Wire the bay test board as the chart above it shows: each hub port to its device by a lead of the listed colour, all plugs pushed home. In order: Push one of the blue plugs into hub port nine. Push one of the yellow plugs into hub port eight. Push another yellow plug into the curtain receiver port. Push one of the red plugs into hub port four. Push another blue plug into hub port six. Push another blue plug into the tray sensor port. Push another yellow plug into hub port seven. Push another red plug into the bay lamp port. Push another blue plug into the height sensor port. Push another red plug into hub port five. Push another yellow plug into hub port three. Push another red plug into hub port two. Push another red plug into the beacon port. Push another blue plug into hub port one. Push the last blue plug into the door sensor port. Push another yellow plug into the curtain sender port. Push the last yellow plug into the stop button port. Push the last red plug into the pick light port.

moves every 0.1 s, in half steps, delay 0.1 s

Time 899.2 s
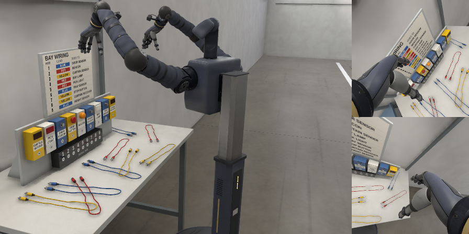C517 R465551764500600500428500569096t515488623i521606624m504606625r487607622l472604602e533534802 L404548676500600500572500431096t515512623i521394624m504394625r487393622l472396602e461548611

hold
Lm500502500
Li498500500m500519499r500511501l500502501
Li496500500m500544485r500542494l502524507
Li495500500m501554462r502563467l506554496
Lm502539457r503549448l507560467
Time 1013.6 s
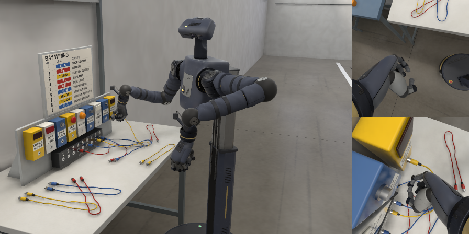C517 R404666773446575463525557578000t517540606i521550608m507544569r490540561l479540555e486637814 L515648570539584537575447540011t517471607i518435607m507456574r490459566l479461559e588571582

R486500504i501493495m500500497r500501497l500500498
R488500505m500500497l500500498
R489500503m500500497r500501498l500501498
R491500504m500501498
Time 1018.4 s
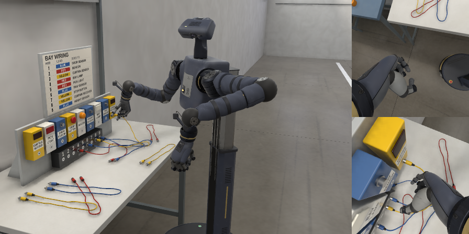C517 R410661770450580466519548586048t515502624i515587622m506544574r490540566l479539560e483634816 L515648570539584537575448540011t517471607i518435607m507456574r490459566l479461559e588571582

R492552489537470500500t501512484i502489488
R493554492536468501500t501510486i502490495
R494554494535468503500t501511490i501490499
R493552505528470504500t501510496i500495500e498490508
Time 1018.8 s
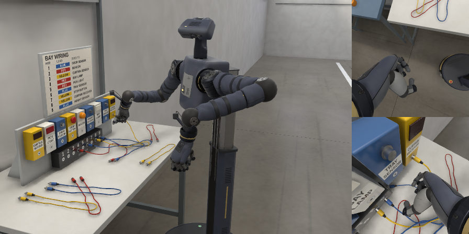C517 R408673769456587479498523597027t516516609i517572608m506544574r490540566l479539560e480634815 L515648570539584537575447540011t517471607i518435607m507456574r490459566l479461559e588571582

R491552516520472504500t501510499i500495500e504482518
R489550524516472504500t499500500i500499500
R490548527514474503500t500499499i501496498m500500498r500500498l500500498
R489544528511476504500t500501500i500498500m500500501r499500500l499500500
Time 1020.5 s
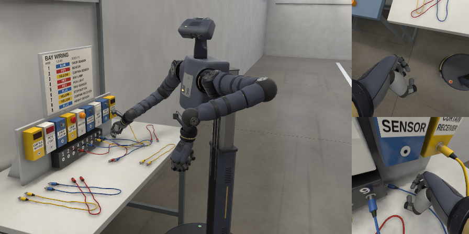C517 R400696779458589483462500593011t517529607i517565608m506544574r490540566l478539560e482631818 L515648570539584537575448540011t517471607i518435607m507456574r490459566l479461559e588571582

R481528506
R491520504e493504492
R496512503
hold
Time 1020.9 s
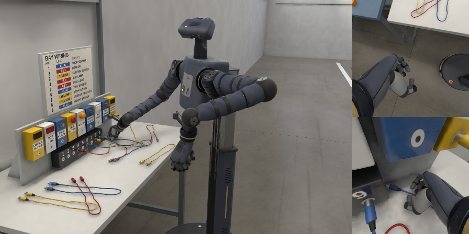C517 R396701780458589483462500592011t517529606i517565608m506544574r490540566l478539560e481632816 L515648570539584537575448540011t517471607i518435607m507456574r490459566l479461559e588570582

hold
Rt500504500i501496500
R500504500t500505500i501495500
hold
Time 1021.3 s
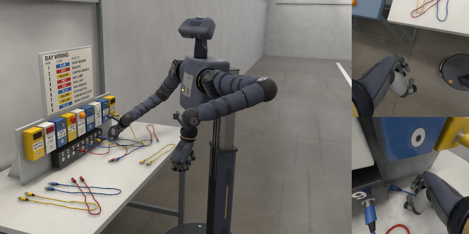C517 R396701780458589483462500592010t518529606i518564608m506544574r490540566l478539560e481632816 L515648570539584537575447540011t517471607i518435607m507456574r490459566l479461559e588570582

Ri500495500
Ri500495500
Rt499502500i500495500
Rt499503500i500495500
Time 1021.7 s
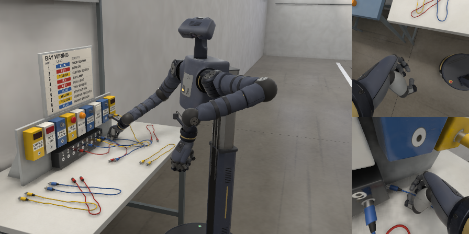C517 R396701780458589483462499592001t518534606i518557608m506544574r490540566l478539560e481632816 L515648570539584537575447540011t517471607i518435607m507456574r490459566l479461559e588570582

Ri500496500
Rt500503500i501496500
Rt500503501i501496500
Ri501496499
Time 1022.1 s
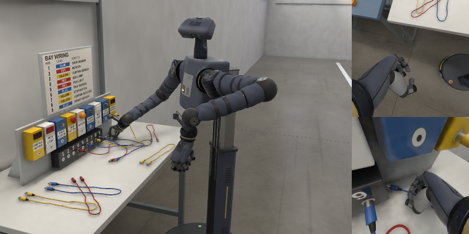C517 R396701780458589483462499593000t518537606i519553608m506544574r490540566l478539560e481632816 L515648570539584537575448540011t517471607i518435607m507456574r490459566l479461559e588570582

Rt499504500i500495498
Rt500502499i500497498
R502500501t500506497i501493496m500500498r500500498l501500498
R504494500501502498500t501510494i502490493m500500497r500500497
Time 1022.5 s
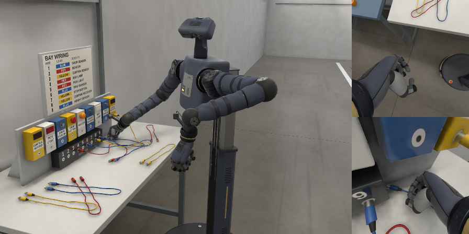C517 R396701780458589483462499592000t518538607i519552608m506544574r490540566l478539560e481632816 L515648570539584537575448540011t517471607i518435607m507456574r490459566l479461559e588570582

R514490499500506500500t501512493i503488492m500500497r500500497l501500497
R525488496500508500500t501509495i502492494m500500497r500500497
R536490492500512500500t500505497i501495497m500500497r500500497l501500497
R541492491500516500500m500500497r500500497
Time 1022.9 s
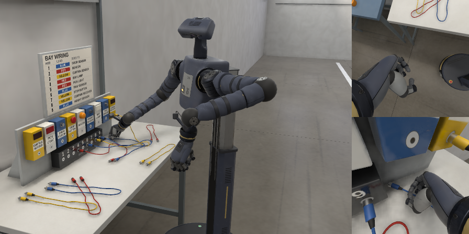C517 R399700779458589485465500594000t518538606i519551608m506544570r490540562l479539557e482632817 L515648570539584537575447540011t517471607i518435607m507456574r490459566l479461559e588570582

R545496488500516500500m500500497r500500497l500500498
R545498484500516500500t500507497i501493496m500500497r500501497l500500498
R544502483500518500500t500506497i501494497m500500497l500501498
R539504483500516500500m500500497r500501498l500501498e508520486
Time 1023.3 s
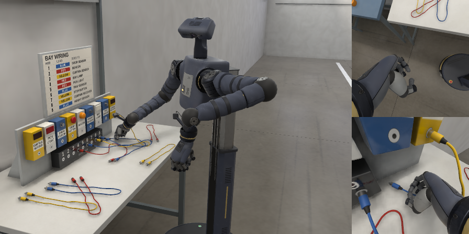C517 R409698777456589490477500597000t518538606i520551608m506544566r490540559l479539554e485635816 L515648570539584537575447540011t517471607i518435607m507456574r490459566l479461559e588570582

R532508488500512500500m500501498
R521510491500508500500m500501498r499501499l500501499
R512510495
R504510497501502498500r500502499l500501499
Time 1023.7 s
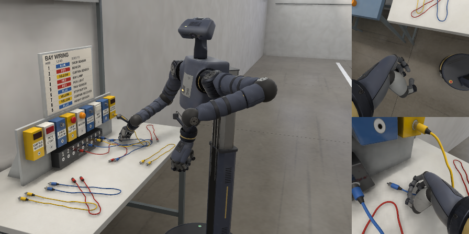C517 R416700774455589494486500599000t519538607i521551608m506545563r490541557l478541552e488639813 L515648570539584537575447540011t517471607i518435607m507456574r490459566l479461559e588571582

Rl500501499
R500502500
hold
hold
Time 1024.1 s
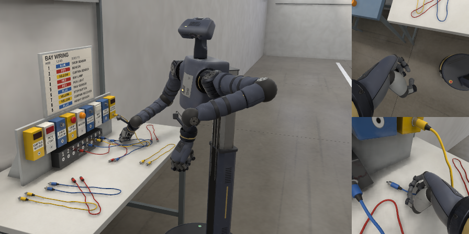C517 R416701774456589495487499599000t519538607i521551608m506545563r490543556l478542551e488640812 L515648570539584537575447540011t517471607i518435607m507456574r490459566l479461559e588571582

hold
hold
hold
hold
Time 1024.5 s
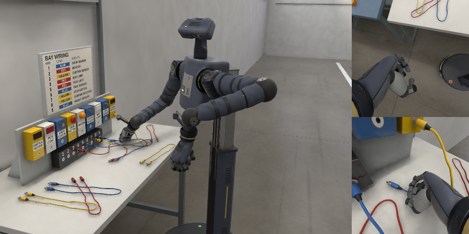C517 R416701774456589495487499599000t519538607i521551608m506545563r490543556l478542551e488640812 L515648570539584537575447540011t517471607i518435607m507456574r490459566l479461559e588571582

Rt499505497i499496496m500500501r499500501l500500501
Rt499500498i499502498m500499505r500498503l500500503
Rt499493501i498510500m500498508r500498506l501498506
Rt499491501i498513500m500500506l501498506
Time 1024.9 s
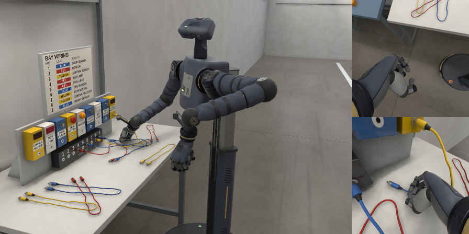C517 R416701774456589495487499599000t518537606i520553607m506544566r490541558l478541553e488640812 L515648570539584537575447540011t517471607i518435607m507456574r490459566l479461559e588571582

Ri497511500m500500506
Ri499505500m500500505r500500502l500499503
Rm500500503r500500502l500500502
Rr500500502
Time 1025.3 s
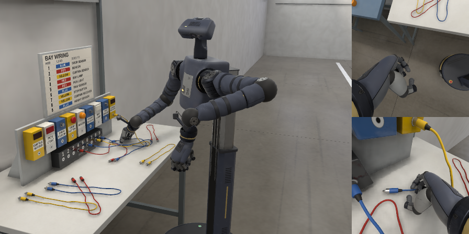C517 R416701774456589495487499599010t517529607i517565607m506543573r490541563l478539558e488640812 L515648570539584537575447540011t517471607i518435607m507456574r490459566l479461559e588571582

Rr500500502l501500501
hold
R500498500r500499501
R500496500
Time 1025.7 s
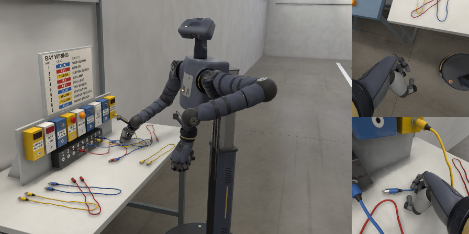C517 R416701774456589495487499599011t517529607i518565608m506544574r490541565l479539560e488640812 L515648570539584537575447540011t517471607i518435607m507456574r490459566l479461559e588571582

R500488500r500500501
R497478501499502502500
R491468500
R486462501499504502500
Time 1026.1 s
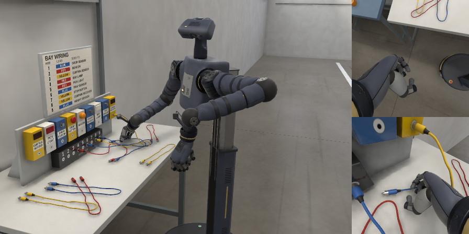C517 R415698774455589495488500599011t517529607i518565608m506544574r490540566l479539560e487639813 L515648570539584537575447540011t517471607i518435607m507456574r490459566l479461559e588571582

R486466501501504503500
R488476500501504503500
R490486501
R496494500
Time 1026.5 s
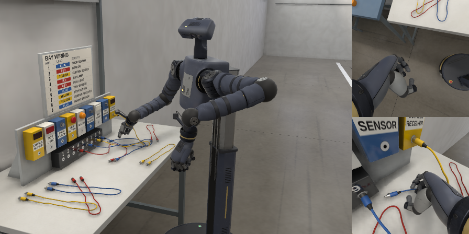C517 R413691774454588496490499600011t517529607i518565608m506544574r490540566l479539560e486638813 L515648570539584537575447540011t517471607i518435607m507456574r490459566l479461559e588571582

hold
hold
hold
hold
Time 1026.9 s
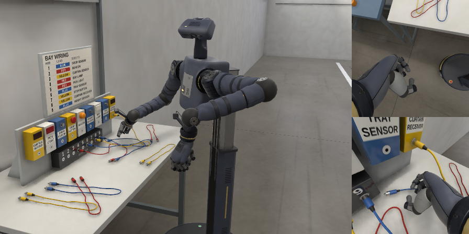C517 R412691774453588496491499600011t517529607i518565608m506544574r490540566l479539560e485638813 L515648570539584537575447540011t517471607i518435607m507456574r490459566l479461559e588571582

hold
hold
hold
hold
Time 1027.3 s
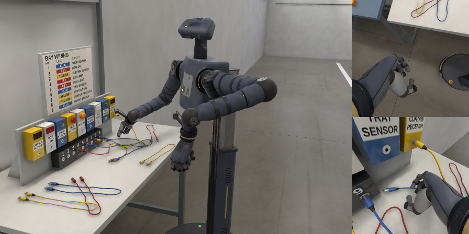C517 R412691774453588496491499600011t517529607i518565608m506544574r490540566l479539560e485638813 L515648570539584537575447540011t517471607i518435607m507456574r490459566l479461559e588571582

hold
hold
hold
hold
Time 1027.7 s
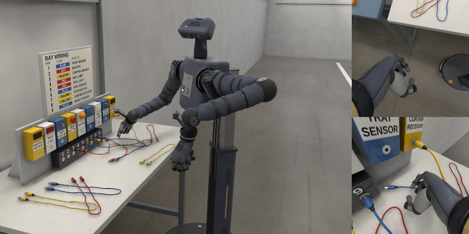C517 R412691774453588496491499600011t517529607i518565608m506544574r490540566l479539560e485638813 L515648570539584537575447540011t517471607i518435607m507456574r490459566l479461559e588571582

hold
hold
hold
hold
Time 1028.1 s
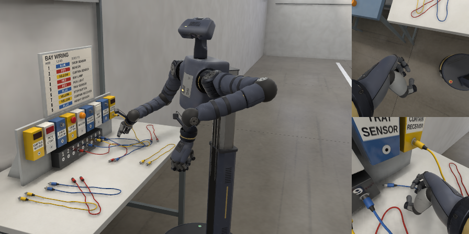C517 R412691774453588496491499600011t517529607i518565608m506544574r490540566l479539560e485638813 L515648570539584537575447540011t517471607i518435607m507456574r490459566l479461559e588571582

hold
hold
hold
hold
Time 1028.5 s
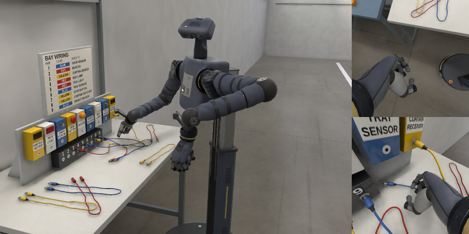C517 R412691774453588496491499600011t517529607i518565608m506544574r490540566l479539560e485638813 L515648570539584537575447540011t517471607i518435607m507456574r490459566l479461559e588571582

hold
hold
hold
hold
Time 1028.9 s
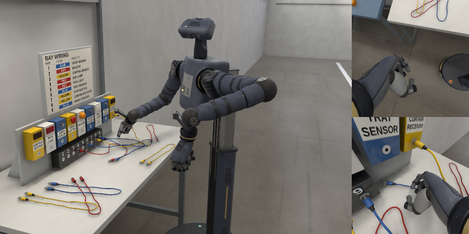C517 R412691774453588496491499600011t517529607i518565608m506544574r490540566l479539560e485638813 L515648570539584537575447540011t517471607i518435607m507456574r490459566l479461559e588571582

hold
hold
hold
hold
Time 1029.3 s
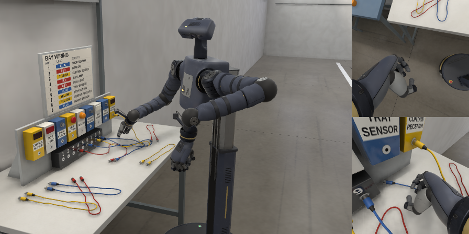C517 R412691774453588496491499600011t517529607i518565608m506544574r490540566l479539560e485638813 L515648570539584537575447540011t517471607i518435607m507456574r490459566l479461559e588571582

hold
hold
hold
R497500501
